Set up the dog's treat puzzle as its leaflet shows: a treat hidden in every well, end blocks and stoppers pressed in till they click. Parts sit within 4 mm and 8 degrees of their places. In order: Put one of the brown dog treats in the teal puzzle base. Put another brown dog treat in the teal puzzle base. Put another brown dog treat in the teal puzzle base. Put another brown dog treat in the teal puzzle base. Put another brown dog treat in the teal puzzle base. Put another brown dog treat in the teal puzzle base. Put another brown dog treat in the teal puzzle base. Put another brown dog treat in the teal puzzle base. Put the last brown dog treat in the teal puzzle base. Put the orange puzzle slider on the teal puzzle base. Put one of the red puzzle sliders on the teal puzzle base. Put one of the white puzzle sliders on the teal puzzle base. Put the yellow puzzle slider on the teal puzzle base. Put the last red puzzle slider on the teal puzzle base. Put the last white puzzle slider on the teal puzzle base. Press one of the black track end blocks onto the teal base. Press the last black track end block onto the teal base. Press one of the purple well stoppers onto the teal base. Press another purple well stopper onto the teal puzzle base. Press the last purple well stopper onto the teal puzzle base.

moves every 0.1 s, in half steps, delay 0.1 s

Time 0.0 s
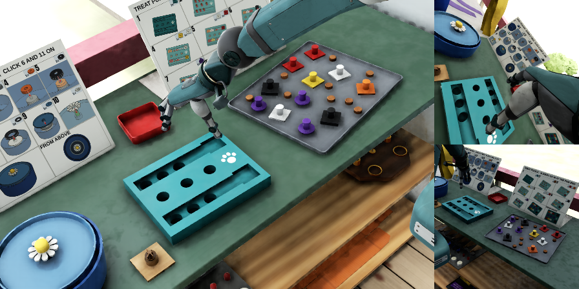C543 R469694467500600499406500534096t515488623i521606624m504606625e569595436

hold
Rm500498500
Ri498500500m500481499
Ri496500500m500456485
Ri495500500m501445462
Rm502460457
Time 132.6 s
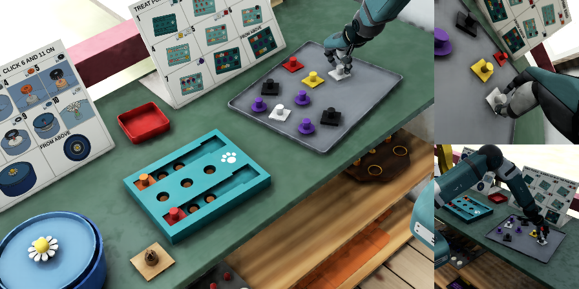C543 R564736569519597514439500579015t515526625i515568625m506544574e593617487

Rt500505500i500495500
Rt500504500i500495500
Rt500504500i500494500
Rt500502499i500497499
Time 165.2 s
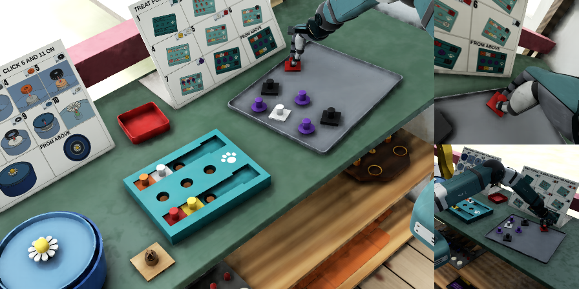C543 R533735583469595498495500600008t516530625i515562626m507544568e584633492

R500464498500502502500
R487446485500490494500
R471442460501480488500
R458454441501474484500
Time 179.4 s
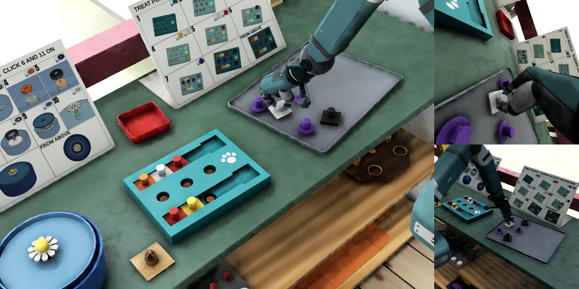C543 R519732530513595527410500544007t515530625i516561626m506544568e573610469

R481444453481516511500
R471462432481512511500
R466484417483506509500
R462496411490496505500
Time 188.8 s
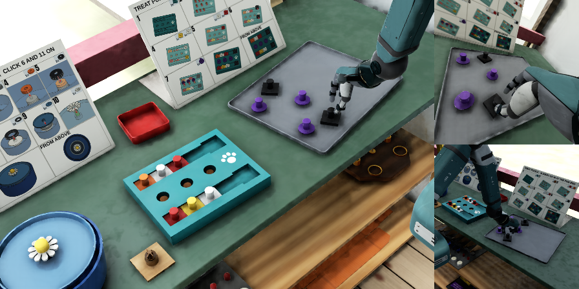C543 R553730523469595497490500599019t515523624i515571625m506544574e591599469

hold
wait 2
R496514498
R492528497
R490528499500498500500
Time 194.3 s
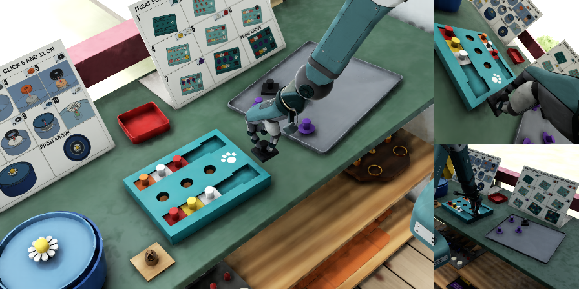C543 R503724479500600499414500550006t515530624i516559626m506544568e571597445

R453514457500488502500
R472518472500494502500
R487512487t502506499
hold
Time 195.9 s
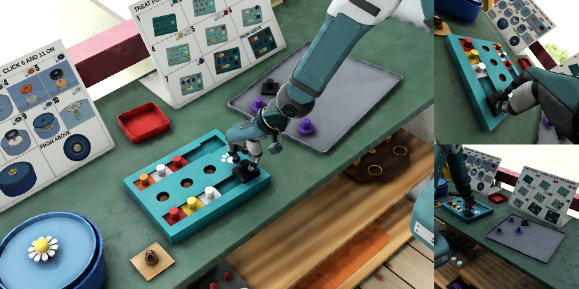C543 R495728472498600499411499545006t516530625i516559626m506544568e565600444

R500508500
R500510500
R502510500
R500512500
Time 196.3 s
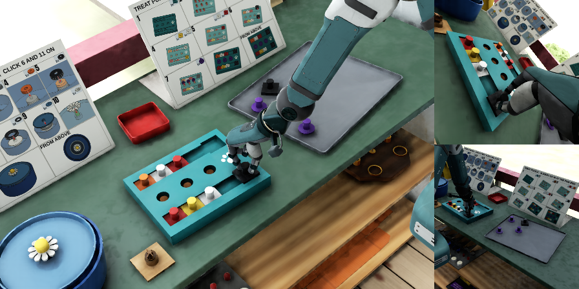C543 R495730472498600499411499545006t516530625i516559626m506544568e564602444

R500512500
R500510500
R502508500
R502506500500500500500
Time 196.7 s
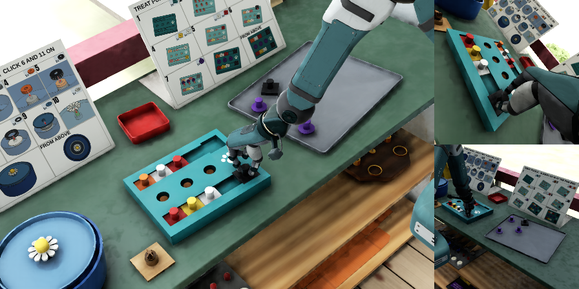C543 R495732473498600499411499545006t516530625i516559626m506544568e562603445

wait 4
R500502500t500505499
R500500500t500504499i501496499
Rt500501500i500499500
R502500500t500499500i500501500
Rt500497500i499503500
R500500500t500495500i499505500
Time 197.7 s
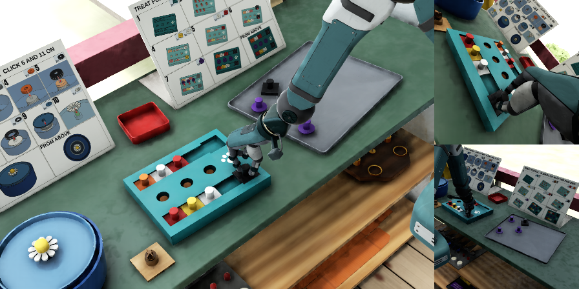C543 R495732473498600499411499545007t516530625i516560626m506544568e563603445

Rt500493500i499511499m500500502
Rt500497500i500508499m500499504
Ri500504499
Rm500499503
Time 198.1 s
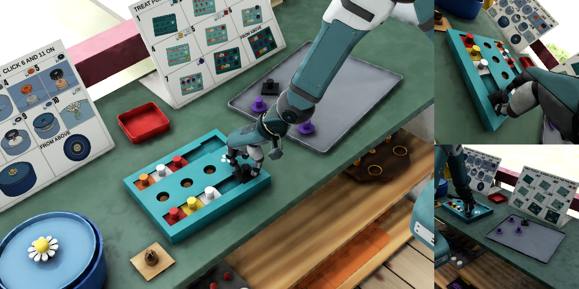C543 R495732473498600499411499545018t515524625i515569625m506544571e563603445

Rm500500502
Rm500500502
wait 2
R505482512500504500500
R510468531500508500500
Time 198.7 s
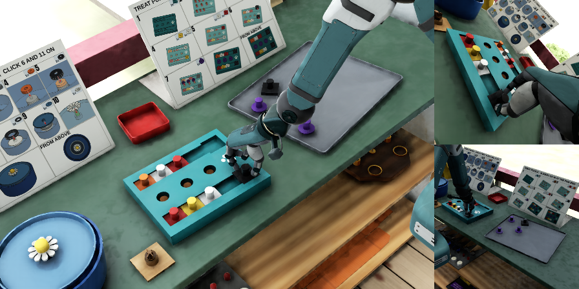C543 R495731473498600499411499545017t515524625i515569625m506543574e563603445

R516474559498516502500
R522488584496524502500t500499499i500501500
R526496592494530504500
R528500592492532505500t500499500i500501500
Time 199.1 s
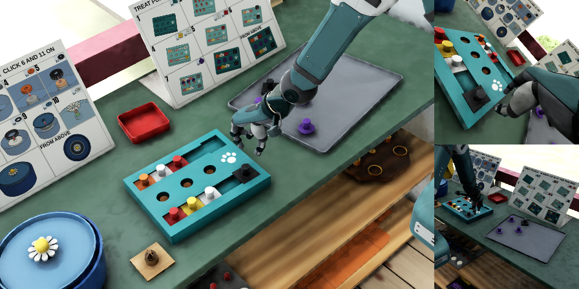C543 R499727489496600496420499560018t515524624i515570625m506543574e568601451

R528500590491532507500
R526500590493532508500
R528500588493532510500
R528500586493532510500
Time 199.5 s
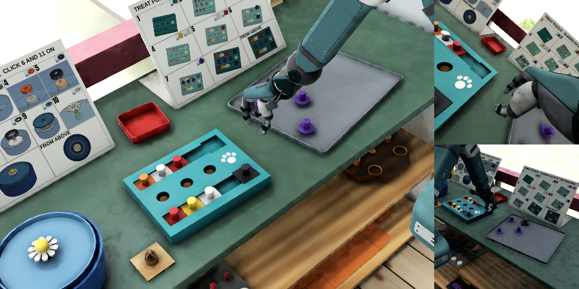C543 R504727506489599492435499576019t515523624i515571625m506543574e570603457

R528500588493532510500
R528500588493532510500
R530500592495532512500
R531500596495532512500
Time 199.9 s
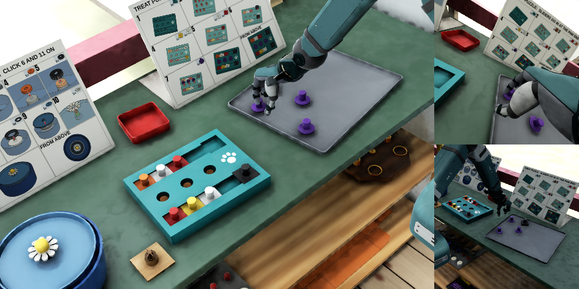C543 R509727524479597490456500590019t515523624i515571625m506543574e573607465

R533500601495530510500
R533502603497526508500
R529502598500520506500
R526506588502514502500
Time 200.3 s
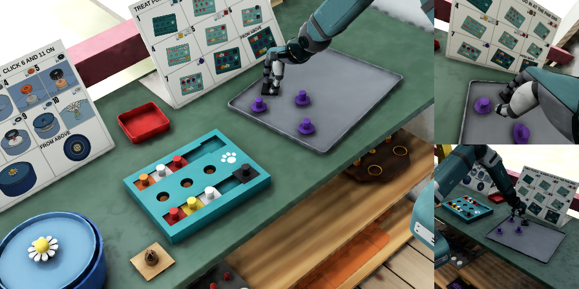C543 R514727546471595492475501597019t515523624i515571625m506543574e576612474

R516514561502508500500
R508520535
R503514516
R502504506
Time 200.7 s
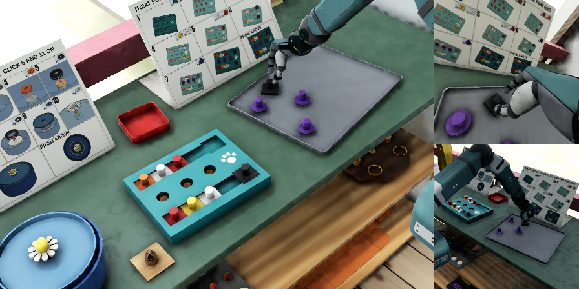C543 R517730558470595494480500598019t515523624i515571625m506543574e577619480

hold
hold
hold
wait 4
R496514498
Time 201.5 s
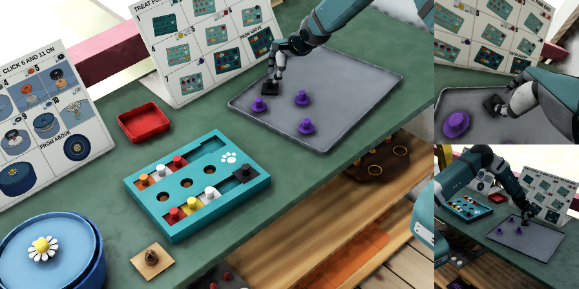C543 R517730558470595494480500598019t515523624i515571625m506543574e577620481

R490528497
R490528497
R492522497500498500500
R496510500
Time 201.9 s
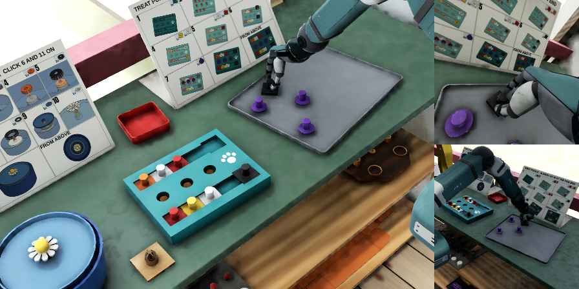C543 R515735557470595493480500598019t515523624i515571625m506543574e575623482

R500504500
hold
Rt500506500i500496500
R500500500
Rt500505500i500496500
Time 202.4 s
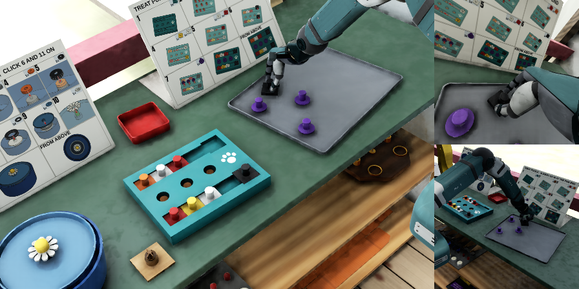C543 R515736557470595494479500598015t515526625i515569625m506543574e575624482

Rt500505500i500496500
Ri500496500
Rt500504500i500496500
Rt500505500i500496500
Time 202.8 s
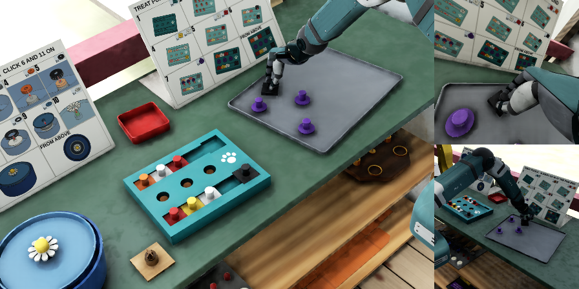C543 R515736557470595493479500598008t516531625i516565625m506543574e575624482

Ri500495500
Rt500502499i500497499
Rt500503498i501496498m500500498
Rm500500497
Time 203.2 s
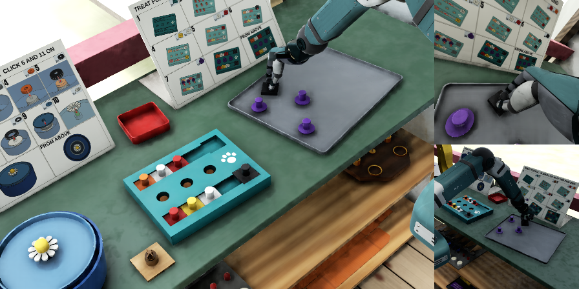C543 R515736557470595494479500598005t515533625i515562626m506543574e575624482

Rt500507499i501495499m500500497
Rm500500497
hold
hold
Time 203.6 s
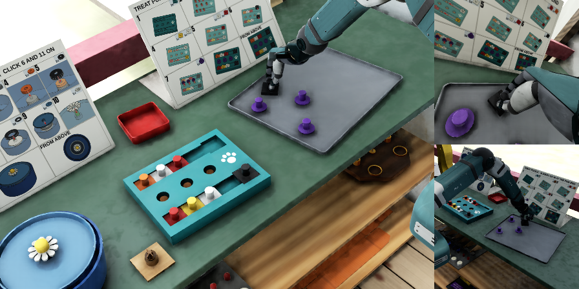C543 R515736557470595493479500598004t515533625i516562625m506543571e575624482

R498500500503490492500
R496500500505480484500
R496498500505476482500
R496498500505476482500
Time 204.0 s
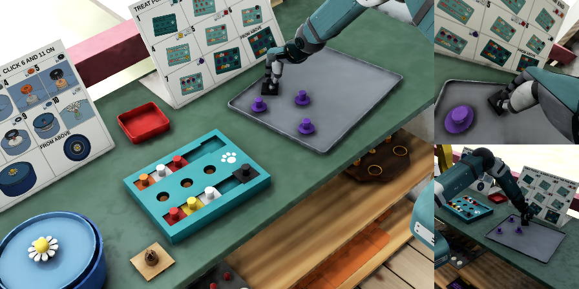C543 R515736557476597493472500596004t515534625i516563626m506543569e574625482

R496500500507474482500
R496500500509474483500
R496500500509474483500
R496500498509474483500
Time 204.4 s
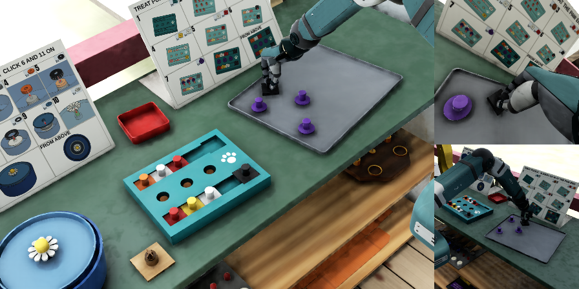C543 R515736557491599496454500589004t515534625i516563626m506543569e574625482

R496500498509472483500
R498500498511472485500
R498500498513474487500
R498500496513474487500
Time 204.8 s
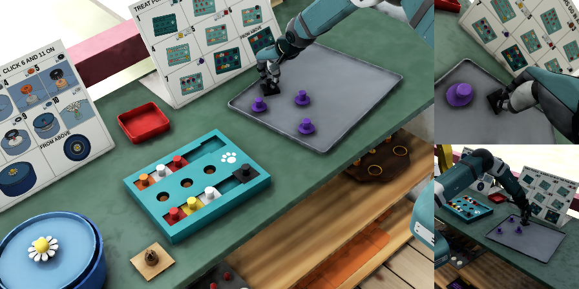C543 R514736557504600503437500577004t515534625i516563626m506543569e573626482

R498500496513474487500
R498496498513476489500
R498474498504490494500
R496450494496506504500
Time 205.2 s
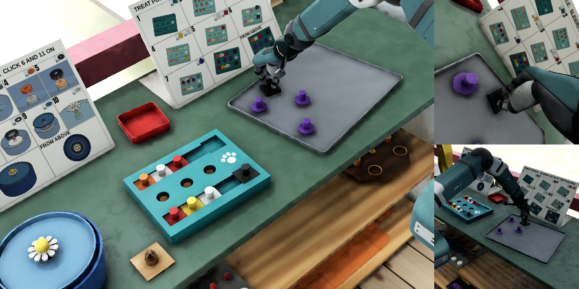C543 R514736557512598515423500564004t515534625i516563626m506543569e572625481

R484438475489514511500
R468438450485518513500
R453458430485514513500
R446482418487508511500
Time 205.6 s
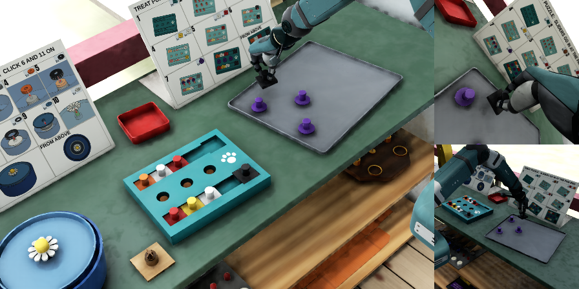C543 R510724551507600507428500570004t515534625i516563626m506543569e573617475

R440496410491496507500
R438500407498486502500
R438502407500482500500
R438500407500482500500
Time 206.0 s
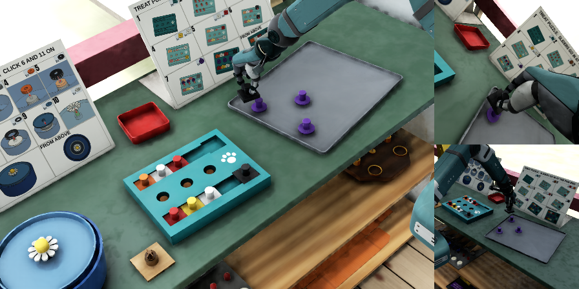C543 R496722530501600501426500567004t515534625i516563626m506543569e567611465

R438500407498482500500t501505499m500500499
R438500407498482500500
R440504410500482500500
R446510418500482500500
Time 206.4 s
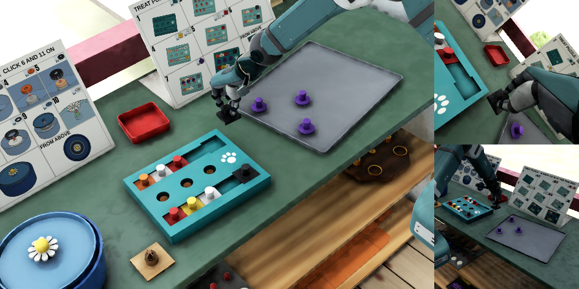C543 R485722512501600501418500558004t515534625i516563626m507543569e563610459

R462522443500488500500
R478528468500494500500
R491518485
hold
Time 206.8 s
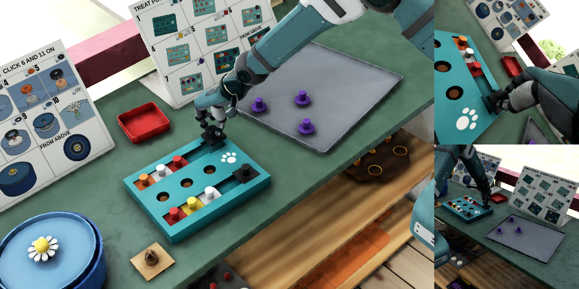C543 R477726500501600501413500550004t516534625i516562626m507543569e558613455

hold
hold
hold
R500500500500500500500
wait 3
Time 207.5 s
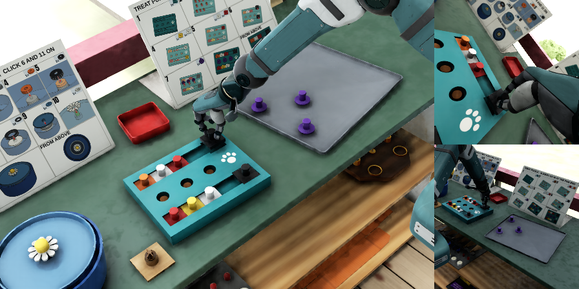C543 R476727499501600501413500549004t516534625i516562626m507543569e558613455

R500504498
R500510496
R500510498
R500506500
R502504500
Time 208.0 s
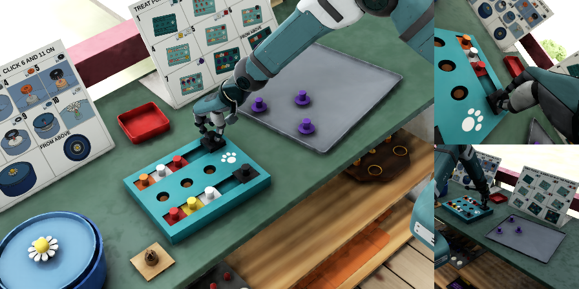C543 R476728499501600501413500549004t516534625i516562626m507543569e557614455

R502506500
R500510500
R500512500
R500512500
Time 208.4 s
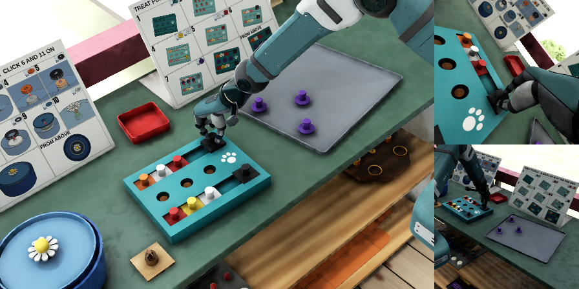C543 R476730499501600501413500549004t516534625i516562626m507543569e557615455

R500510500
R500508500
R500508500
hold
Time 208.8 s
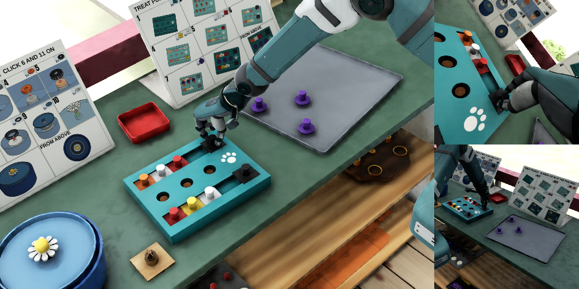C543 R476732499501600501413500549004t515534625i516562626m507543569e556616456

R500506500500500500500
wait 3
R500502500
R500498500t501504499i500497500
Rt500501500i500499500
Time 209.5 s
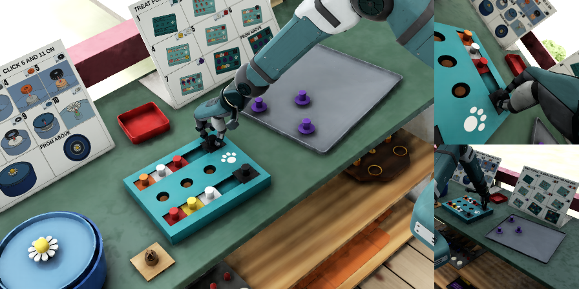C543 R476732499501600501413500549004t515533625i516562625m507543569e556616456

Rt500499500i500501500
Rt500497500i500503500
Rt500495500i500505500
Rt500491499i500508499m500500502
Rt500494499i500503499
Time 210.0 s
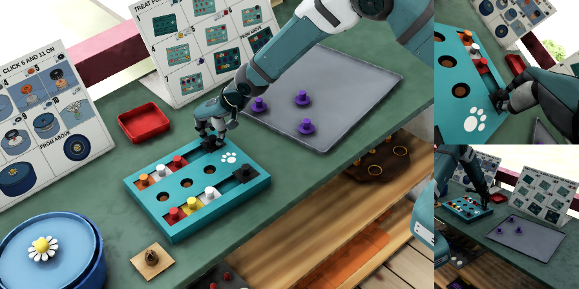C543 R476732499501600501413500549010t515529625i516567626m507543569e556616456

Rm500500502
Ri499499500m500500504
Rm500500502
Rm500500502
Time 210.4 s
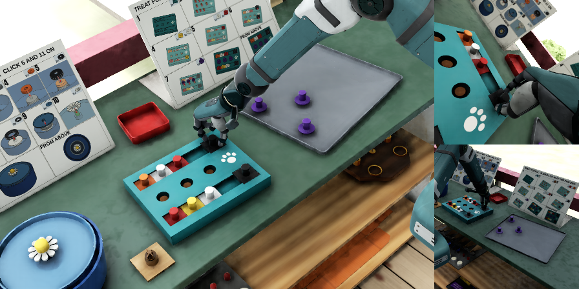C543 R476732499501600501413500549016t515525624i515569625m507543572e556616456

Rm500500502
hold
R502496502
R509484511500502500500
R520472526500506500500t500498500i500502500
R538476551498514502500
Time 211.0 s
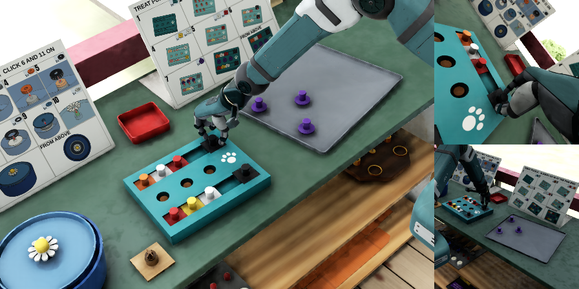C543 R477729501501600502414500550016t515525624i515569625m507543574e558614456

R553490572496522502500
R560498583494526504500
R564500587494528504500
R566500589496530506500
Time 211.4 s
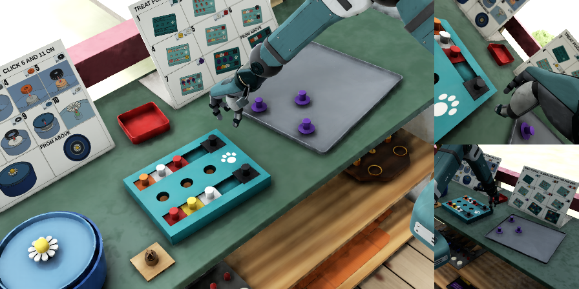C543 R489727516498600498424500565019t515523624i515571625m507543575e564613463

R566500589496528506500
R562502585498524504500
R555506574498520502500
R540514553500512500500
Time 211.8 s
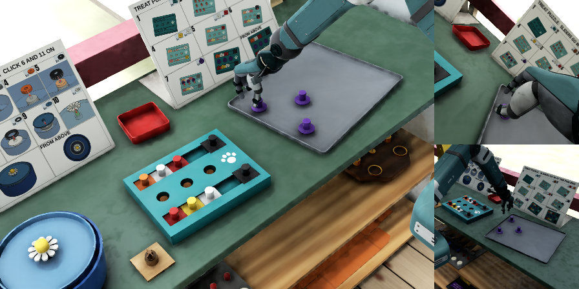C543 R500727532495600496437500577019t515523624i515571625m507543575e569614469

R524520532500506500500
R511516515
hold
hold
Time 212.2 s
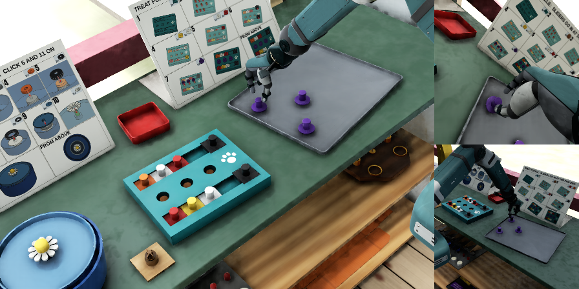C543 R506731540494600496442500581019t515523624i515571625m507543575e570617473

hold
hold
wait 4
R501512492
R501524488500498500500
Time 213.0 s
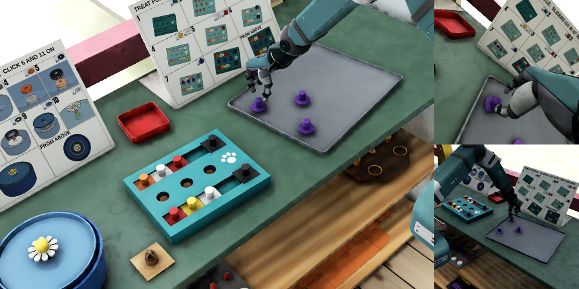C543 R506731540494600496442500581019t515523624i515571625m507543575e570617473

R501528490
R500524496
R500514500
hold
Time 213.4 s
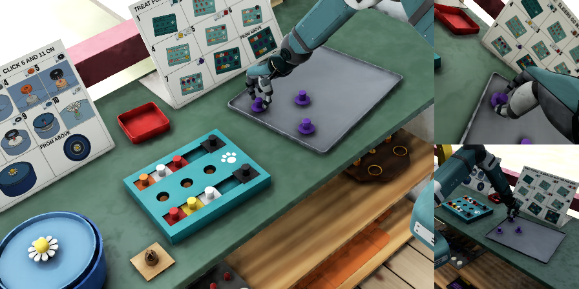C543 R506736538494600496441500581019t515523624i515571625m507543575e569619474

hold
Rt500505500i500496500
hold
Rt500505500i500496500
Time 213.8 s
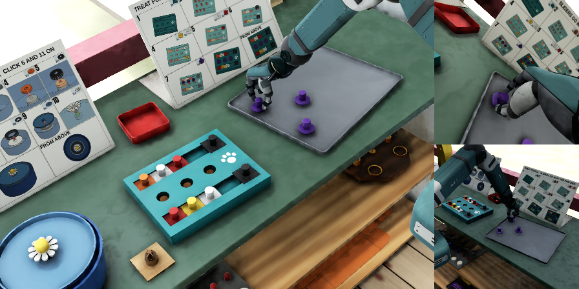C543 R506737538494600496441500581016t515525624i515569625m507543575e569620474

Rt500504500i500496500
Rt500504500i500496500
Rt500504500i500496500
Rt500503500i500496500
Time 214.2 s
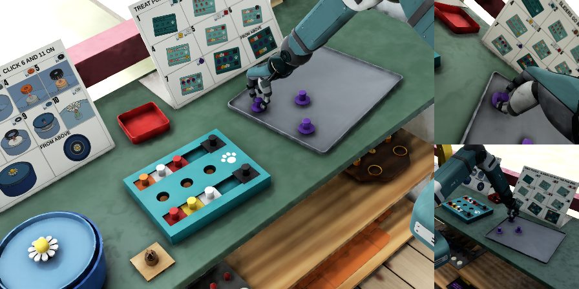C543 R506737538494600496441500581008t515530624i515564625m507543575e569620474

Rt500504500i501496500
Rt500501500i500499500
Rt500503499i500497499m500500499
Rm500500497
Rt500504499i501495499
Rm500500497
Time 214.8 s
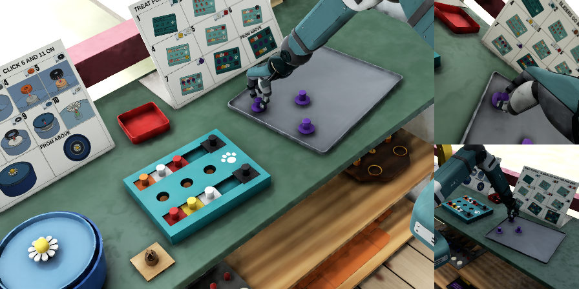C543 R506737538494600496441500581005t515532624i515562625m507543573e569620474

Rm500500497
hold
R500496500m500500498
R500476498
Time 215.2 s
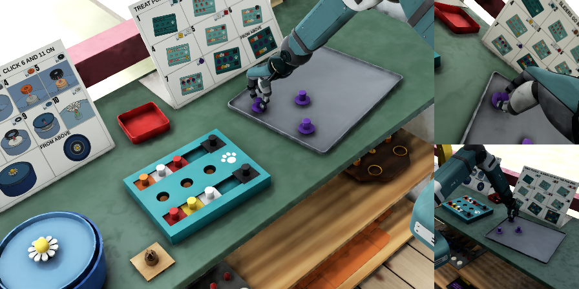C543 R506736538494600496441500581005t515532624i516561625m507543570e569620474

R496452496
R483432479500496500500
R471430460500490500500
R454450439500486500500
